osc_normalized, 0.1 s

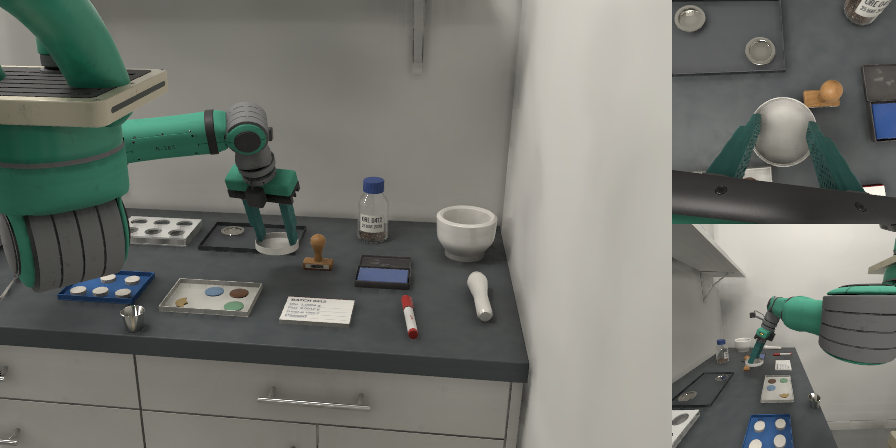R 644 -120 92, 42 -8 -91, -20 -98 0, 59. Camera -668 -412 644, 92 12 -37, 13 -99 0

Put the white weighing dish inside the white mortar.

[0.030, -0.078, 0.116, -0.001, -0.001, -0.030, 0.00]
